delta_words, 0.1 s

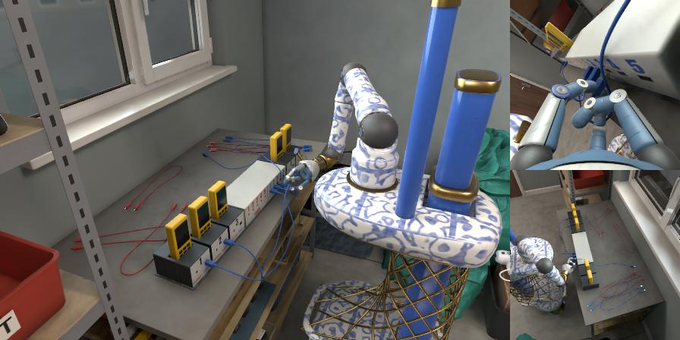R 96 690 1190, -83 18 -53, 4 96 27, 12, tips 0 -5 143, -18 -10 95, -5 16 146. Base. Camera 1501, -2 47 88, 100 4 0

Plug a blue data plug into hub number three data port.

R left 2 up 1 away 1 tipleft 1 close 1t500517488i500500500m509476491 B500500500
